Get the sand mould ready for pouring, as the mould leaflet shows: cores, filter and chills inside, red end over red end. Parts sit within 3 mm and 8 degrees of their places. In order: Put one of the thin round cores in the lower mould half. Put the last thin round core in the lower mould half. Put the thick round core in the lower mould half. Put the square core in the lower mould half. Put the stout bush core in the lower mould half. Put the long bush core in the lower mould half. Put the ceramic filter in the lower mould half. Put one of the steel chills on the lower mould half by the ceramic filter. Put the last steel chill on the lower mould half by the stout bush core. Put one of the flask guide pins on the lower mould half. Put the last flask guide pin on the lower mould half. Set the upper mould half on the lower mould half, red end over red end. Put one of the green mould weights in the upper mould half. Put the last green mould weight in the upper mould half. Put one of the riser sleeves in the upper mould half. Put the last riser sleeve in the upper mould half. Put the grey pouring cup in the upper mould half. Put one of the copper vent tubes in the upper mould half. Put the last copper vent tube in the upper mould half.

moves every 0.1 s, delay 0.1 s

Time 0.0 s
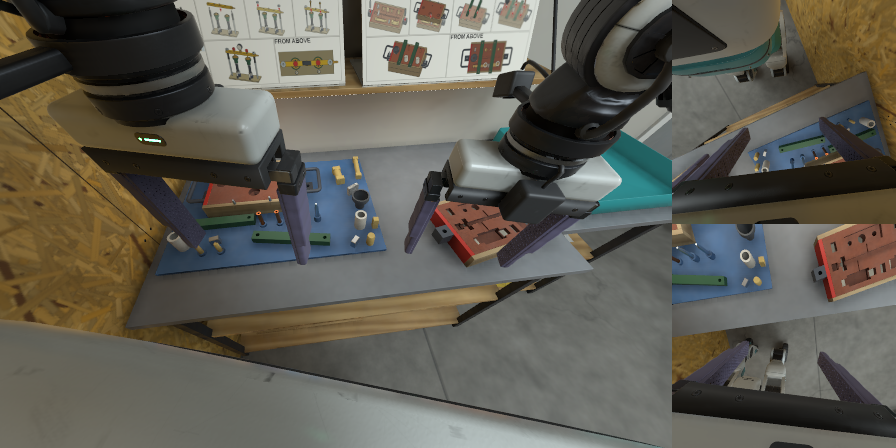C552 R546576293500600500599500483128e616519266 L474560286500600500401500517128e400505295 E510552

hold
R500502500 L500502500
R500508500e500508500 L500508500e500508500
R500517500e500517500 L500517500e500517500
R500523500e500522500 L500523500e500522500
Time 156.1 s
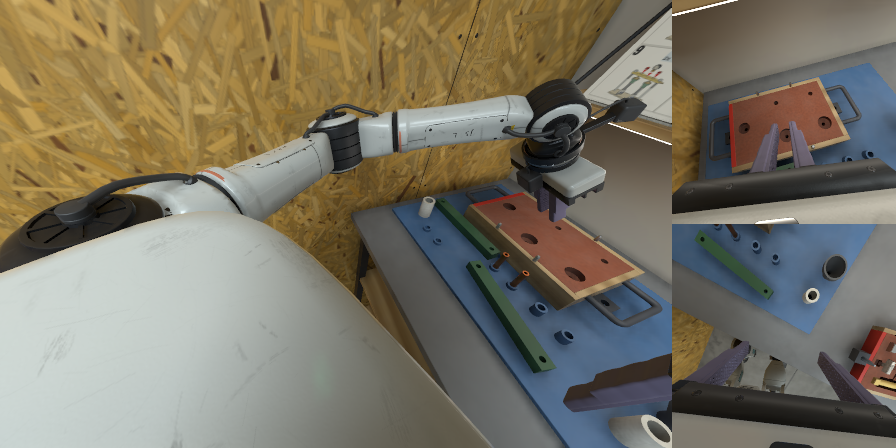C545 R576578245500600500562500422128e610521178 L614581337561579511518500402020e500544339 E552546

E397499
E372499
E356499
E351499
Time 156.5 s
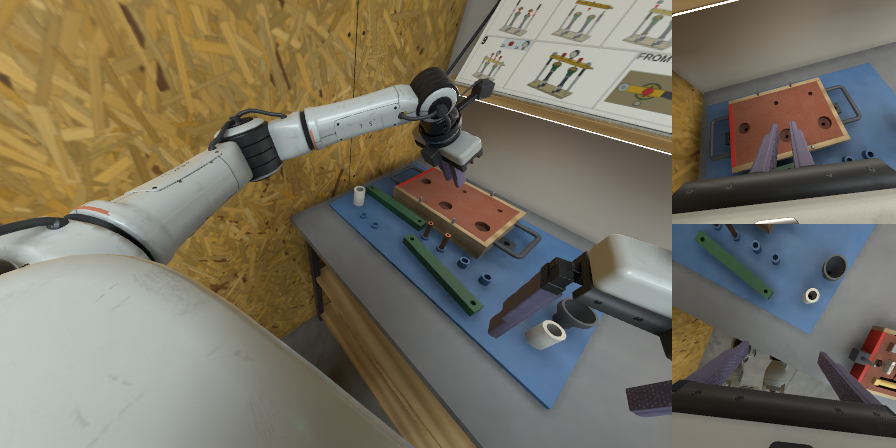C545 R565579272500600500587500451128e621521223 L565581372552579533553500415020e458544330 E530545

E358499
E375499
E403499
E438499
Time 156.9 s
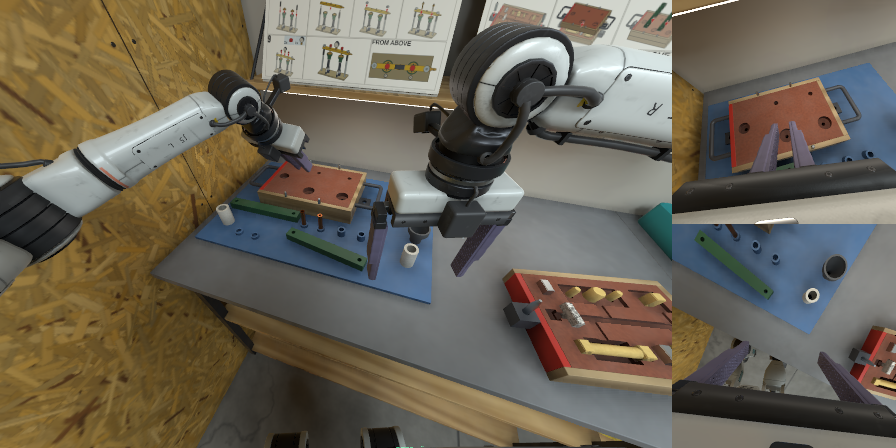C545 R528579301500600500599500511128e602522294 L469581382523579557593500463020e407544287 E494545

hold
hold
hold
hold
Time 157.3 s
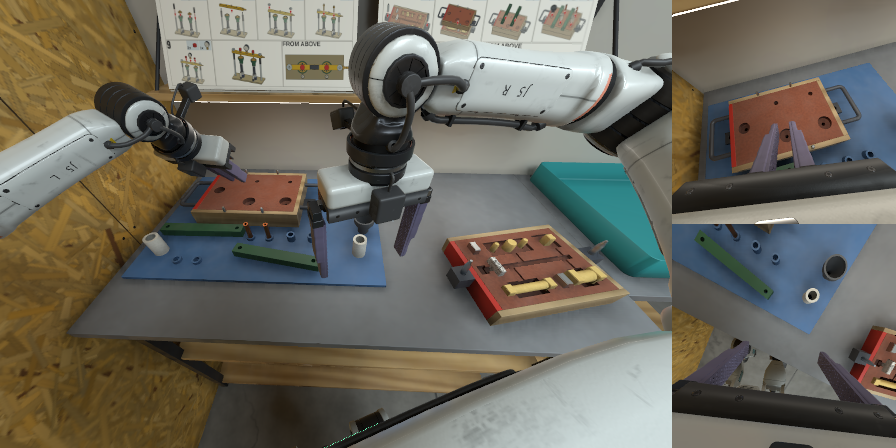C545 R512579305500600500595500531128e586522314 L438581372510579561599500483020e397544266 E482545

hold
hold
R498495507502501500460 L493496503501499500510
R496492515504502501460 L483493506502499500500
R491496529506503502460 L469498511503498499500
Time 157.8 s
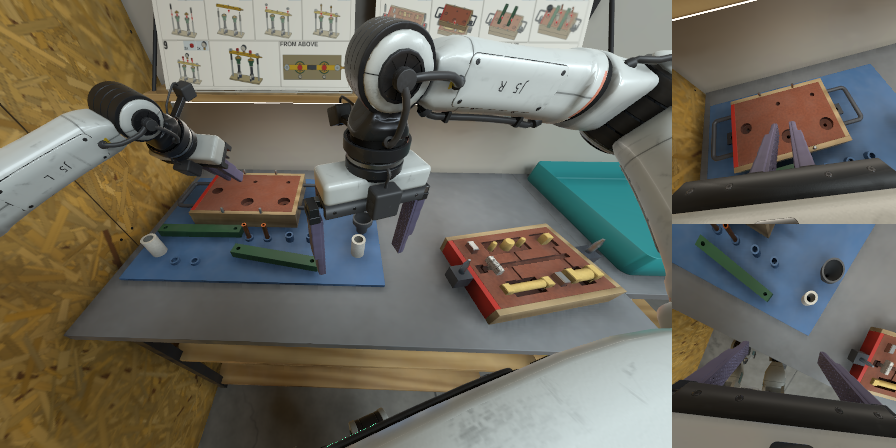C545 R511577307499600502595500531124e585521314 L435580373510578562599500484020e396544265 E481545

R488502541509505503460 L457507516505496499500
R486508548511506503460 L451515518506496499500
R485512551513506503460 L450518518506496499500
R485514551513506503460e491502503 L450519518506496500500
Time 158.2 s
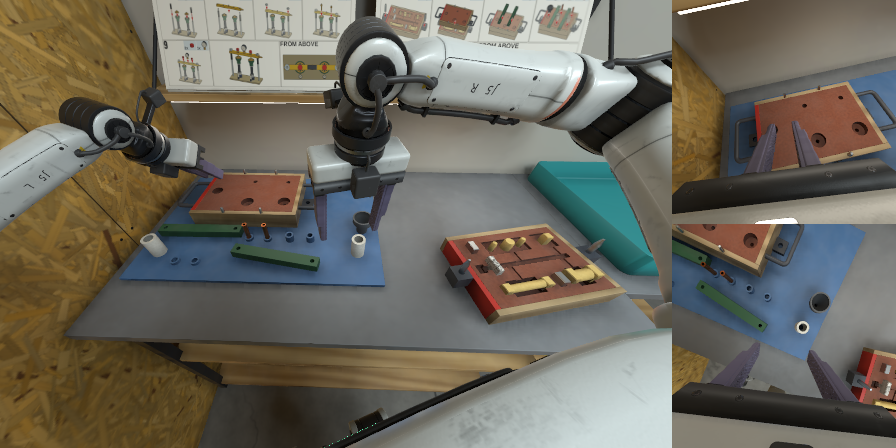C545 R506579325496599516597500523082e583522315 L416584379508573567599500489030e394546262 E481545

R486514551513506503460e489505504 L451520518506496500500
R486514551513506503480e487508505 L452520518506495500500
R486515551513506502500e486508505 L455518517506495500500
R486515551513506502500e483509505 L465515513505497500500
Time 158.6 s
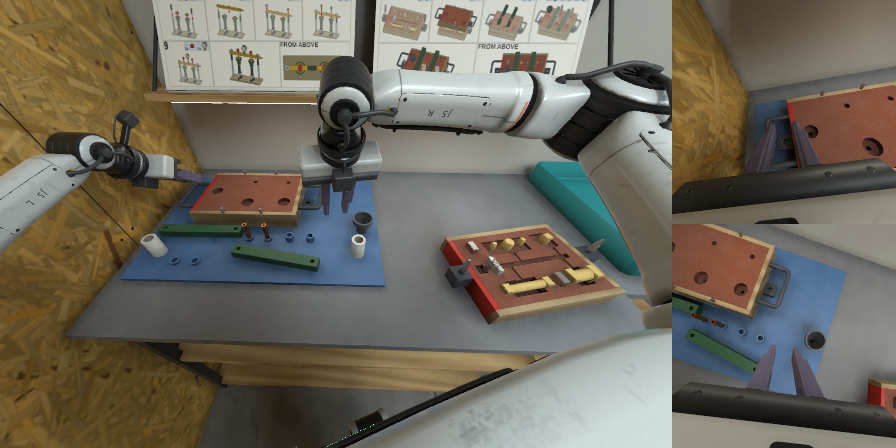C545 R500585347495594534599500514030e578525317 L395593387504568574600500495030e394551262 E481545

R486515550513506502500e481510505 L476510509503498500500
R486514550513506502500e481508504 L488505505
R487514550513505501500e478510504 L497501502501499501500
R487513548513505501500
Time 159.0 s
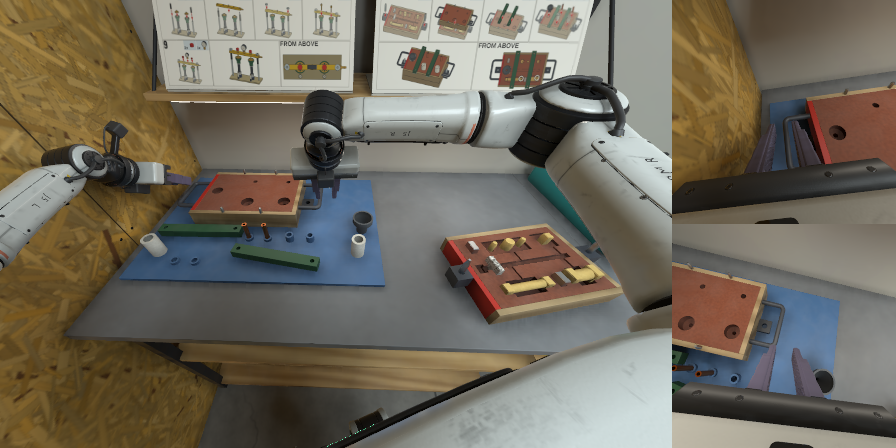C545 R494591369498586550600500505030e570528319 L386596390502565576600500498030e398552265 E481545

R488512543512505501500
R491509533510504501500
R494506521507502500500
R496503511
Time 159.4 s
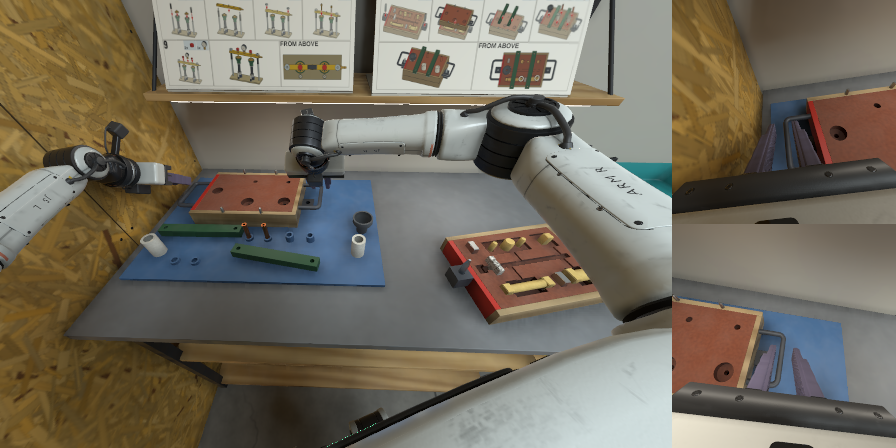C545 R489596386501578563600500498030e560533320 L386596390501564576600500498030e398553265 E481545

hold
hold
hold
hold
R499506500500501495500 L502506501500501505500
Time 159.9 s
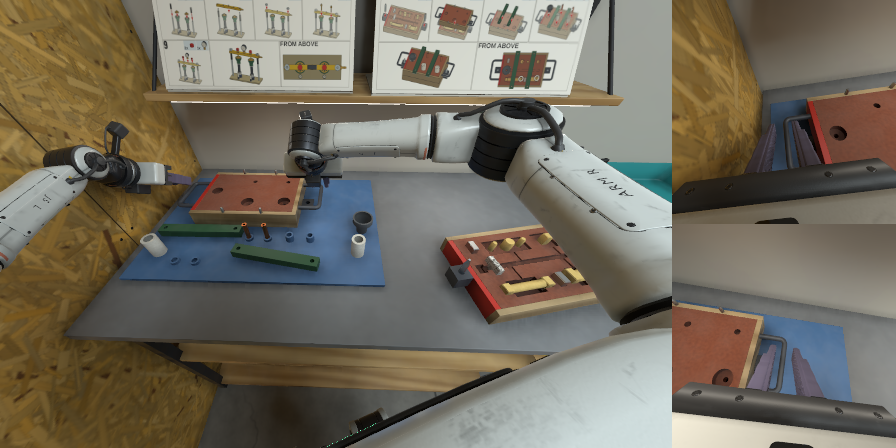C545 R489596388501577564600500498030e558534321 L386596390501564576600500498030e398553265 E481545

R498512500500501489500 L504512502500501511500
R498516500500500485500 L504516502500500515500
R500516501500500483500 L502516501501500517500
R502515500500500482500 L500515500501501517500
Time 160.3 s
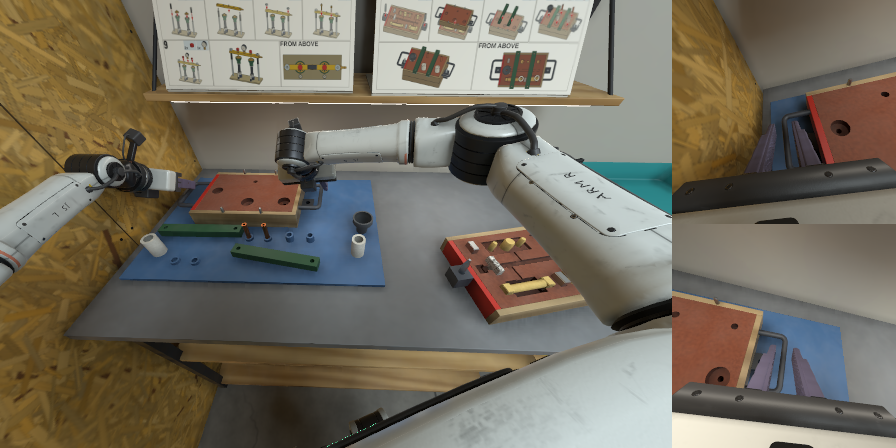C545 R488601388512576564599486498030e550535320 L387600391493564576599515497030e398554264 E481545

R503514499500500483500 L497515500500501517500
R504512499500500487500 L497513501500500513500
R504510500500500492500 L497511501501500508500
R504509500500500496500 L496508500
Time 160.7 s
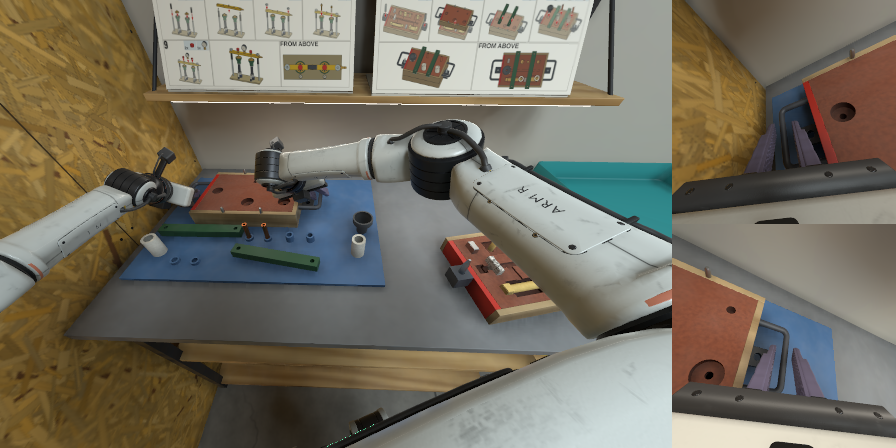C545 R490607388530571564593462498030e536539317 L387606391478560577593538497030e400557265 E481545

R502506500 L497506500500500501500
R501503500 L499503500
R501502500
hold
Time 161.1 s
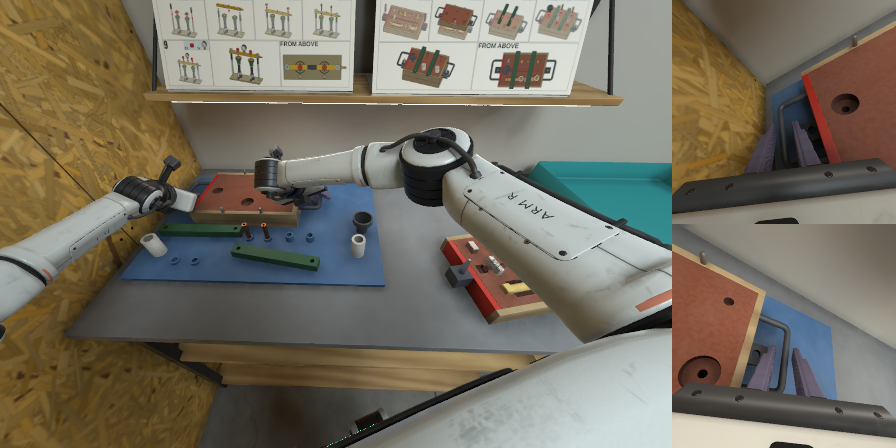C545 R491610388533570564591459498030e534541316 L386609391476559577591541497030e400558265 E481545

R500500500500500500470 L499500499500500500470
hold
L500501500
hold
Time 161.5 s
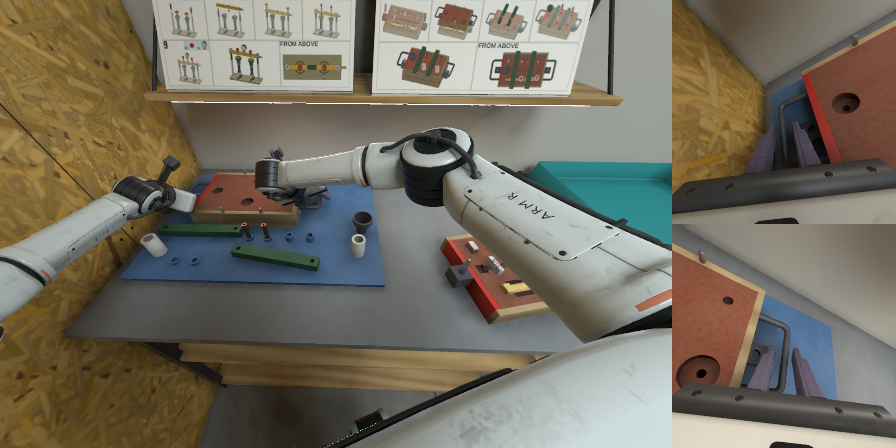C545 R491610388533570564591459498030e535541316 L385609391476559577591541497030e400558264 E481545

hold
hold
hold
hold
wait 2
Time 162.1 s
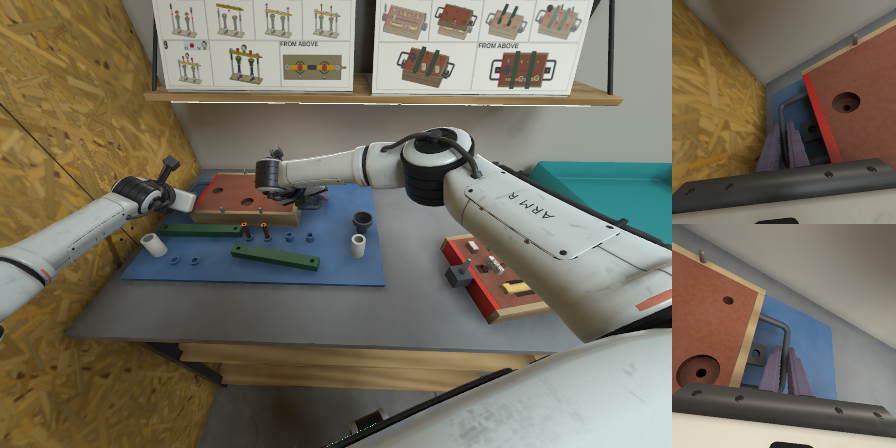C545 R491610388533570564591459498012e535541317 L385609391477559577591541497012e400558265 E481545

R504494500502501500500 L497493501502498500500
R507488500503502500500 L494486501504497500500
R508482500 L493481501
R508476501 L492474501
R508466501 L492462500
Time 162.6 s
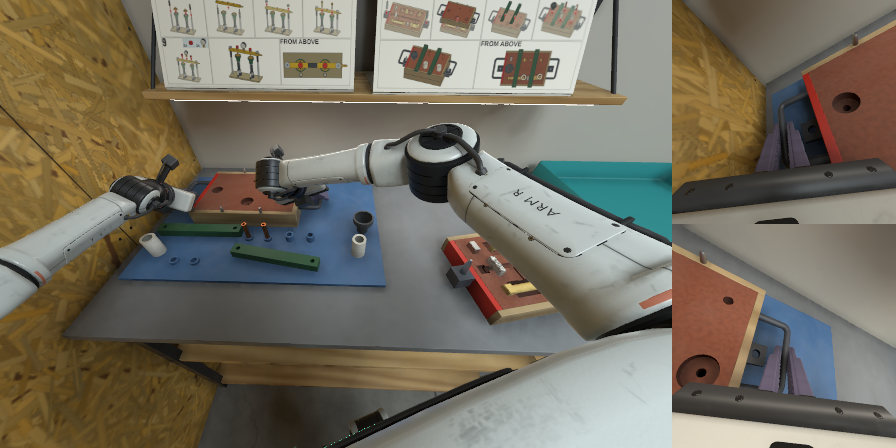C545 R491609386532570564591460498012e537539316 L386609390477559578591540496012e399558263 E481545

R510459499503503499500 L494453498
R515454492 L499448492
R522454485 L506449484
R528457478 L512452477
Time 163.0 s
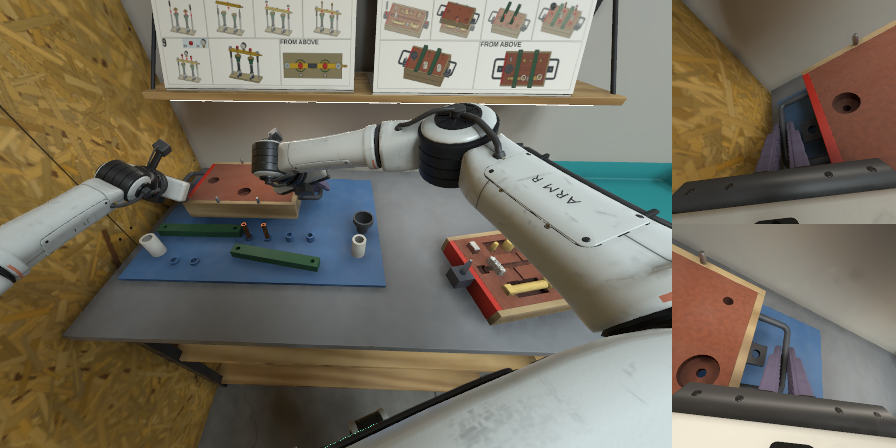C545 R493598385532569564591460497012e541533317 L387598389477559578592540497012e395554261 E481545

R532463473 L516458473
R534471470 L519465470
R535475469 L520469469
R536478468 L520471469e487492486
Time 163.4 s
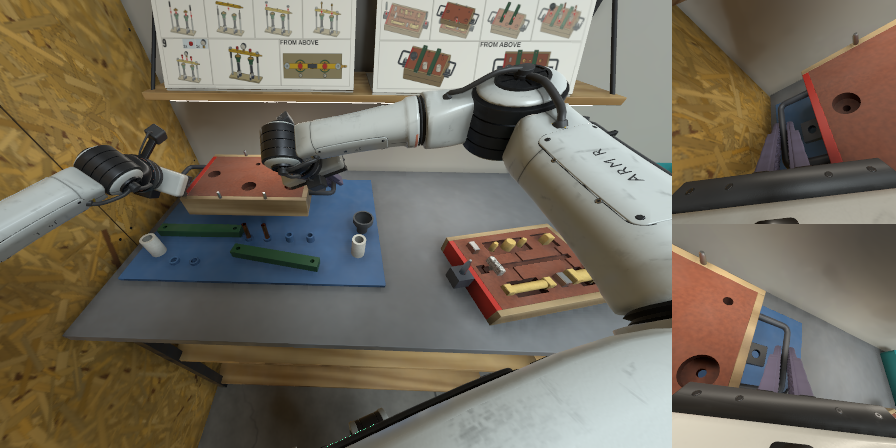C545 R503587374532569565592460497012e554524318 L397587377477559578591540497012e388551254 E481545

R535478469e529483496 L520472469
R532480472e523476493 L516474472
R527482476e517472491 L512477477
R522485482e512479492 L506479484
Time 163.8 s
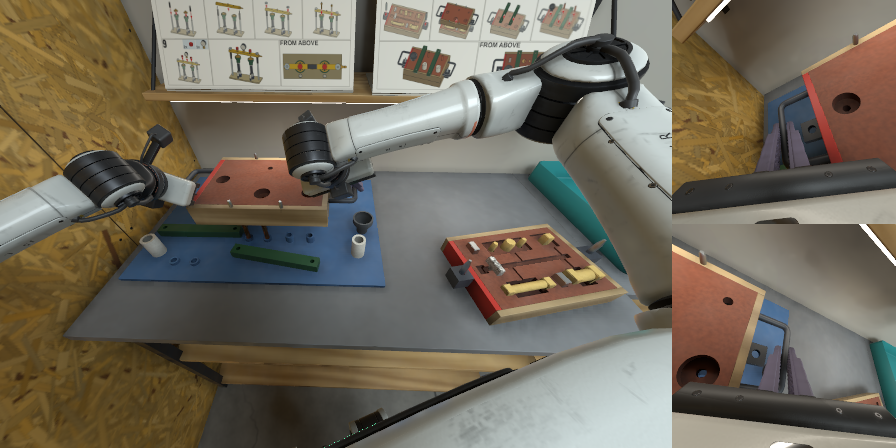C545 R515582361532569565592460497012e566517317 L409582364477558578591540497012e383550249 E481545

R517487488 L501481489
R511489494 L496483495
R508490498 L493484499504497501500
L491484500
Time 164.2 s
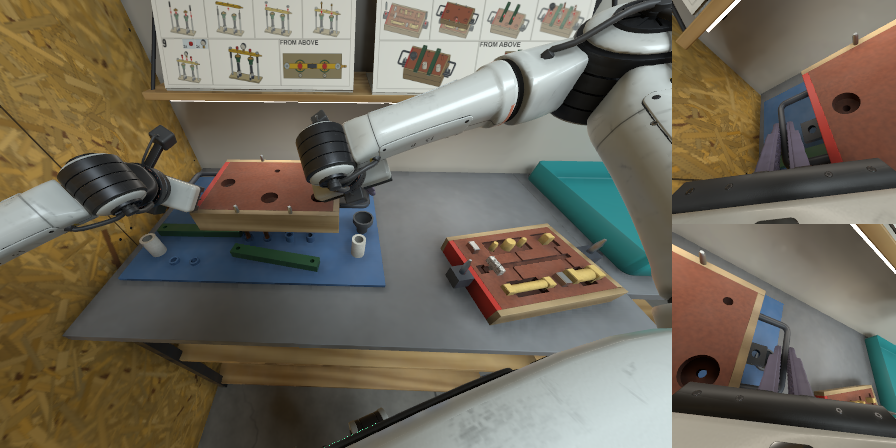C545 R520581355532569565592460497012e570512315 L414581359477559578592540497012e382549248 E481545

hold
hold
B497500504
B491500511
B485500519
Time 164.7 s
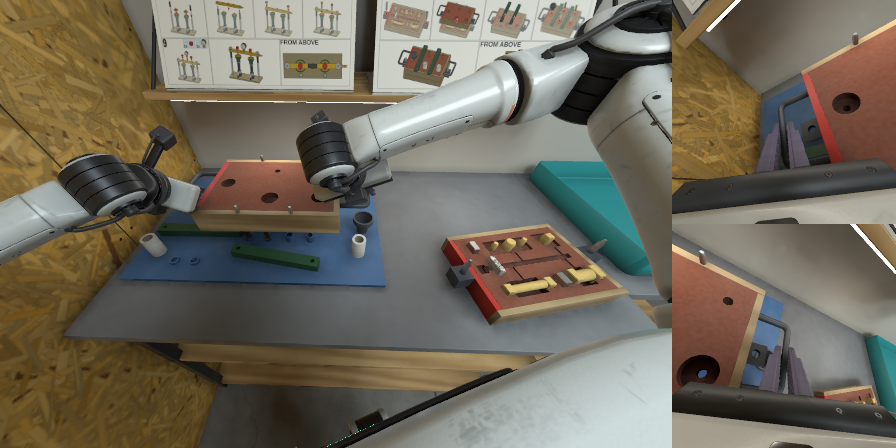C545 R520581355532569564591460497012e570512315 L414581359477559578592540497012e382549248 E481545

B478499527
R505489498 L490483499 B472499534
L490483499 B467499541
B462499548
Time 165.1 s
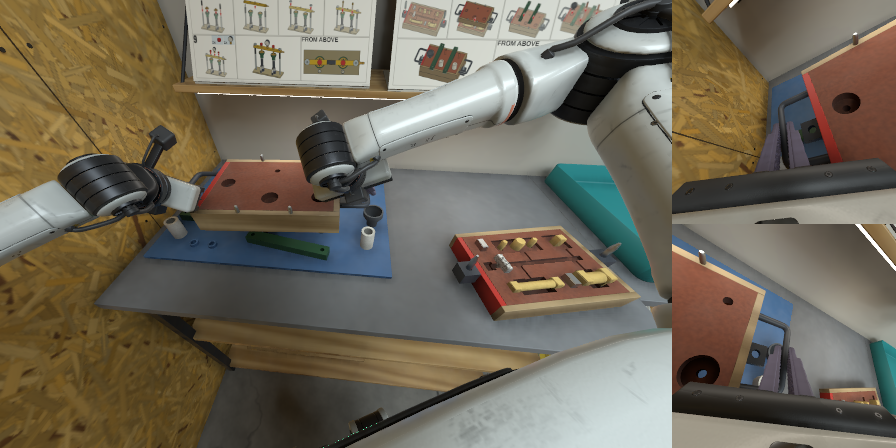C545 R520581355533569564591460497012e570512315 L414581359477559578592540497012e382549248 E481545

R505490499 L490483499 B457498555
L490483499504496501500 B452497560
L491483499 B448497565
B445496570
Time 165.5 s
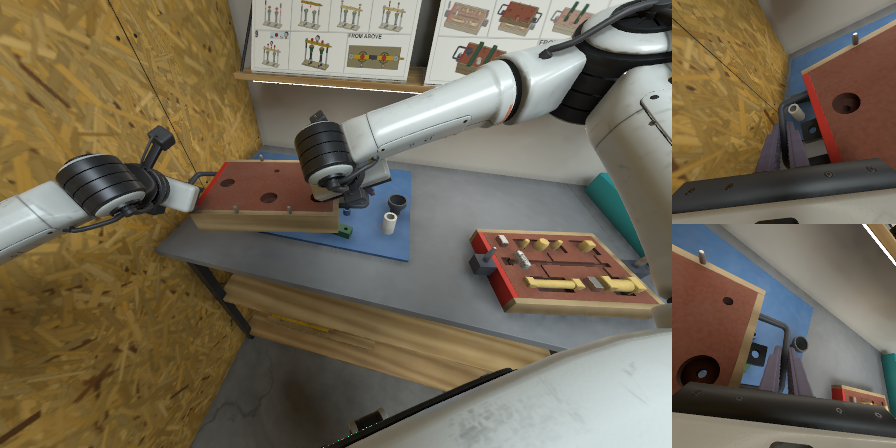C545 R519581355533569564591460497012e570512315 L414581359477559578592540497012e382549248 E481545

L491483499 B442496574
B439496577
L491483499 B437495579
R506489499 B436495581
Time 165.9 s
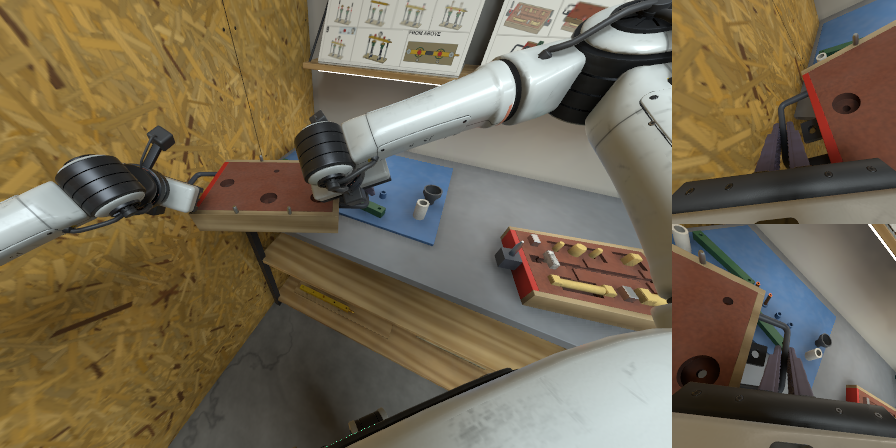C545 R519581355533569564591459497012e569512315 L414581359477559578592540497012e382549247 E481545

B435495582
B435495583
B436495582
B437495580
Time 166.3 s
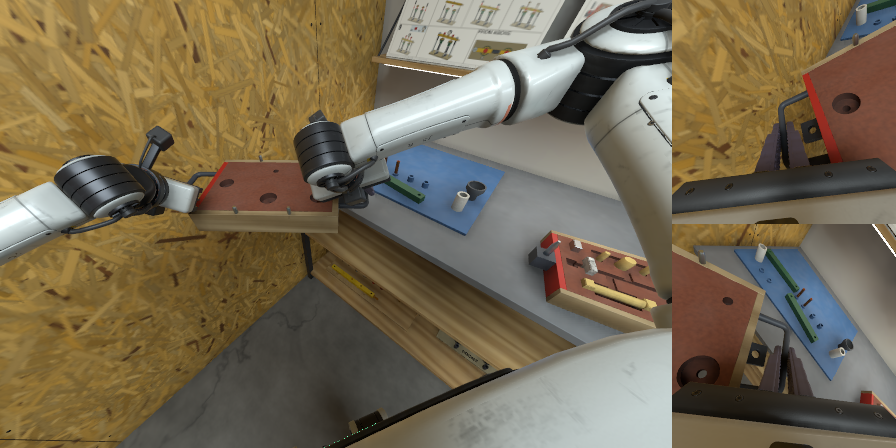C545 R519581355533569564591459497012e569512315 L413581359477558578592540498012e382549247 E481545

B438495578
B440496576
B443496573
B446497568
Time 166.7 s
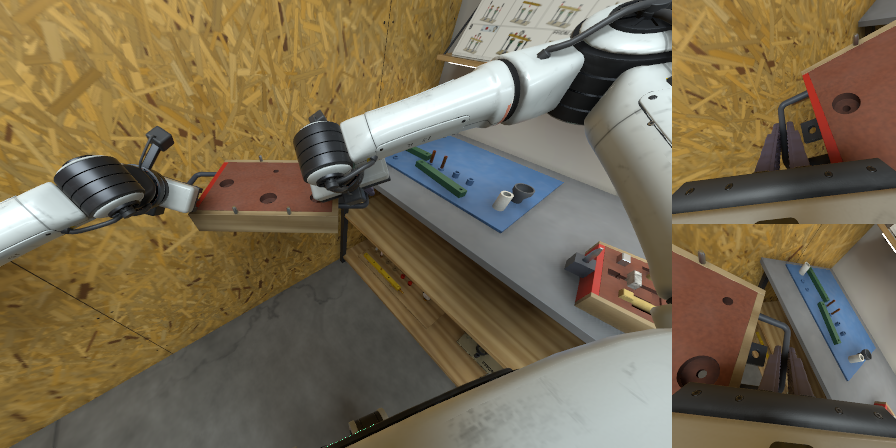C545 R519581355533569564591459497012e569512315 L413581359477558578592540498012e382549247 E481545

R508490500 B450497563
L493484501 B455498557
B459498552
B464498545
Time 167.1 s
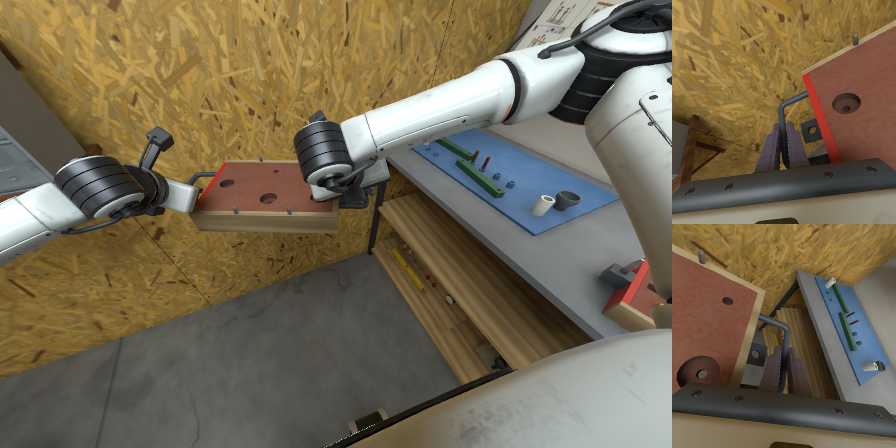C545 R519580355533569564591459497012e569512315 L413581359477558578592540498012e382550248 E481545

R507490500 L492484501 B470499538
B476500531
R507491501 L492484502 B481500524
L492484502503497501500 B487500516
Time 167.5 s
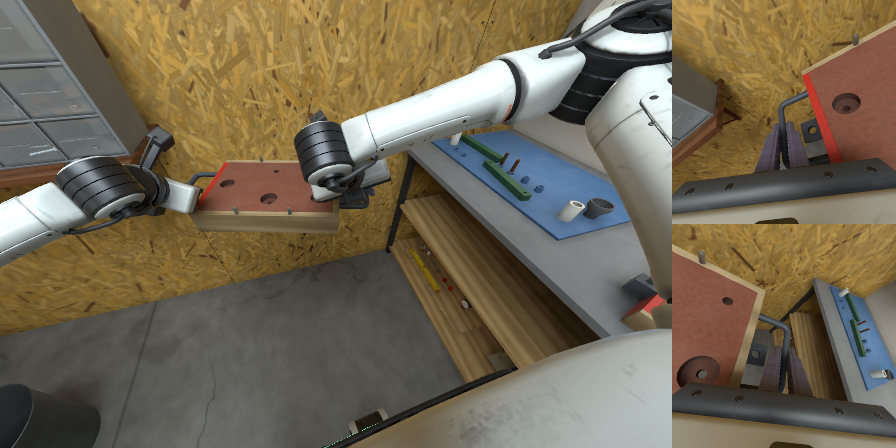C545 R519581355533569564591459497012e569512315 L414581359477558578592540498012e382550248 E481545

R508490500 L493484502 B494500508
B496500498
B489500486
L492483500 B478500473
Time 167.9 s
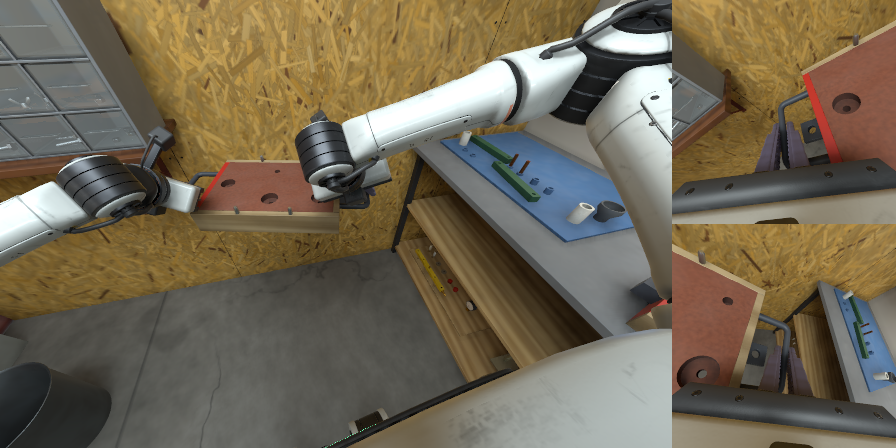C545 R520581355533569564591459497012e570512315 L414581359477559578592539497012e383549248 E481545

R509488497 L494481498 B467501461
L494481499 B457502450
R508489499 L493483500 B449503440
R508489498 B443503433
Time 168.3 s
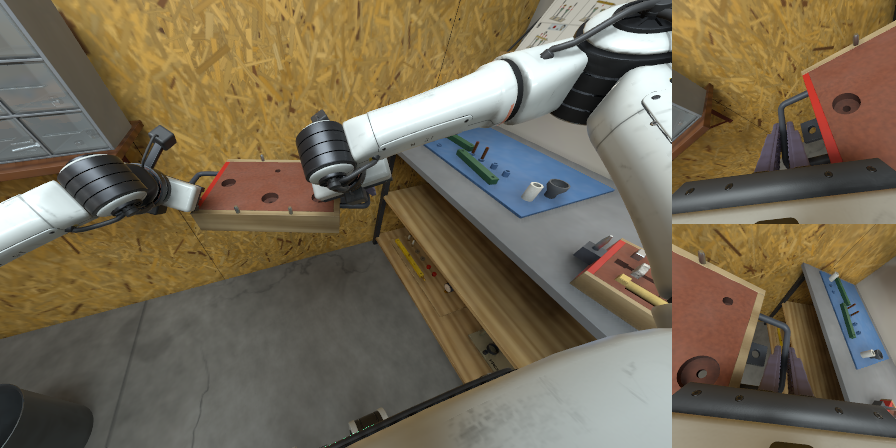C545 R520581355533570564591460497012e570512315 L414581359477559578592539497012e383549248 E481545

B440504428
B438504426
L490483500 B438504426
B440504429
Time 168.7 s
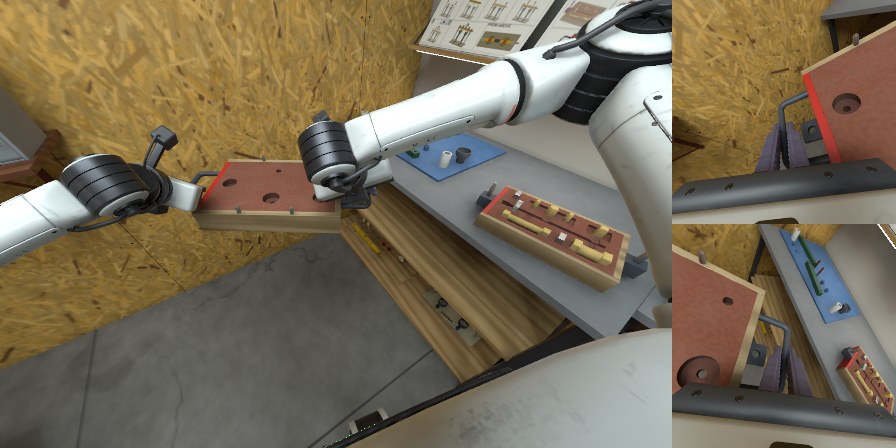C545 R520581355533570564592460497012e570512315 L415581359477559578592540497012e383550248 E481545

B445504434
B451503441
R504490500502502499500 L488485500 B459502450
R504490500 B468502460
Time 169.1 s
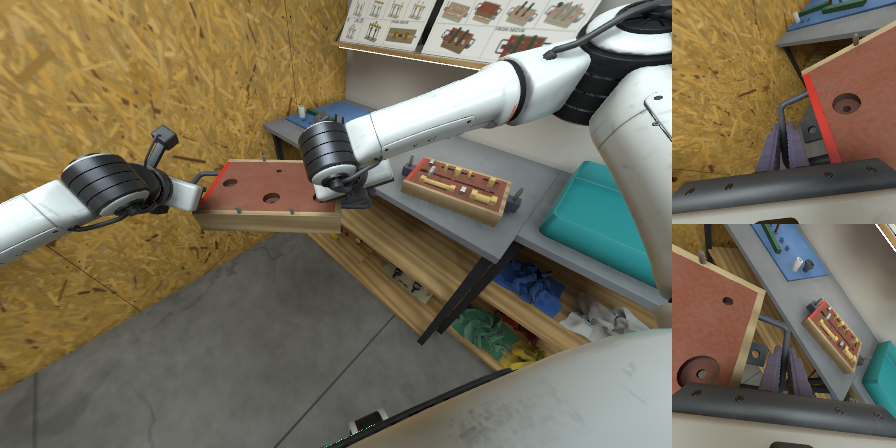C545 R520581355533569564592460497012e570512315 L415581359477559578592540497012e383550249 E481545

L488485500 B478501473
R503490500 L487485500 B489500487
R502490500 L487485500 B500500493
R503490501 B511500488
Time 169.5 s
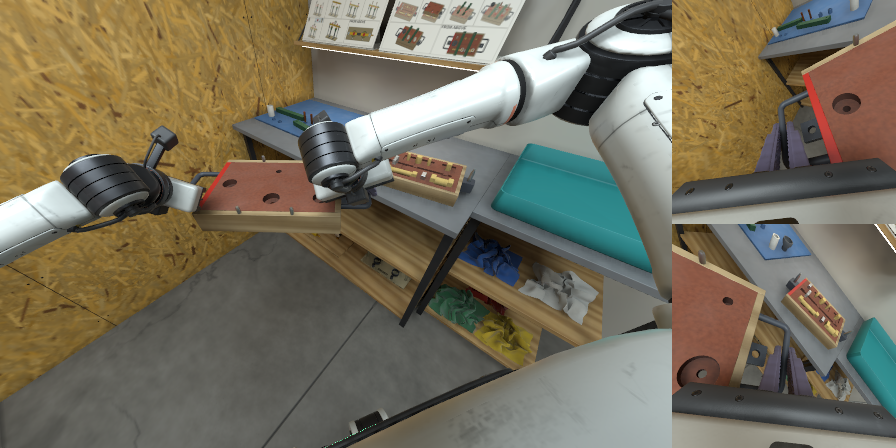C545 R520581355533569564592460497012e570512315 L415581359477559578592540497012e382550249 E481545

B521499475
R508491502 L493484503 B531498462
B539498451
R508491501 B546498442
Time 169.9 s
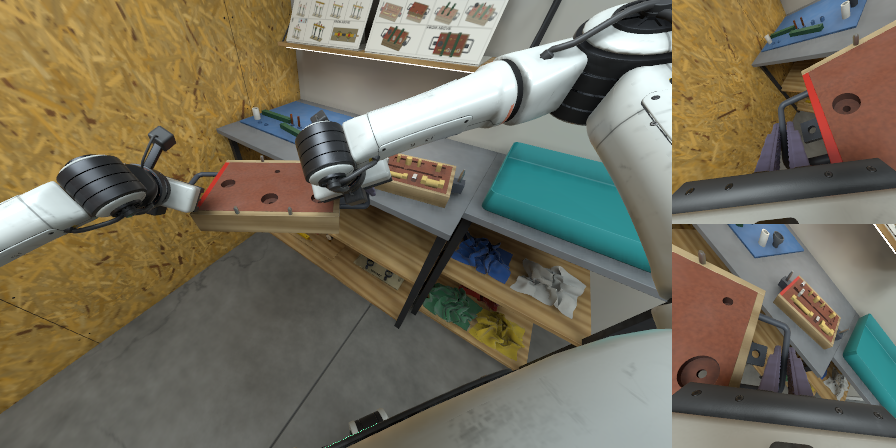C545 R520580355533569564591460497012e570512315 L414581359477559578592539497012e383550248 E481545

B552497434
L492484501 B557496428
R508490500 L492484502 B560496425
B560496424
